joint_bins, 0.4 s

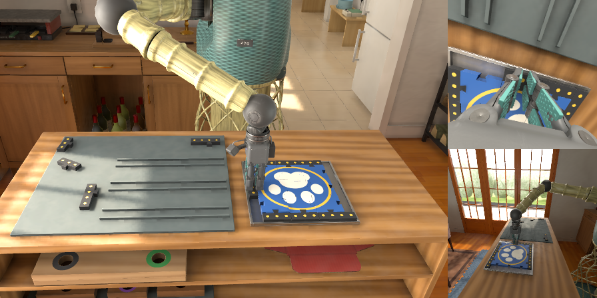R joints 100 20 63 92 -81 -67 -27, 764 32 36, 0 0 -100, -100 -8 0, 12. Torso joints 683. Base. Camera 1680 -42 725, -85 -2 -53, -3 100 2

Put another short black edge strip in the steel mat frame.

131 129 129 129 131 127 127 119 128 128 128 128
